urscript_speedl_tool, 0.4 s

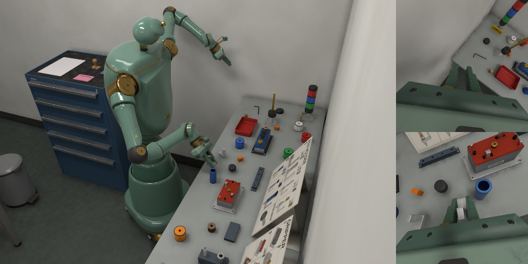R 35 1090 1224, 57 75 -34, -51 -1 -86, 19. L 165 880 1942, 65 76 2, 5 -1 -100, 19. Base. Camera 1157, -2 59 81, 100 4 0

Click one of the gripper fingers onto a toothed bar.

speedl(in_tool([0.164, 0.076, -0.080, 0.07, 0.00, -0.07]), a=5) # right
rq_move(255) # right
speedl(in_tool([0.000, 0.000, 0.000, 0.00, 0.00, 0.00]), a=5) # left
rq_move(212) # left
set_base([0.000, 0.000, 0.000])
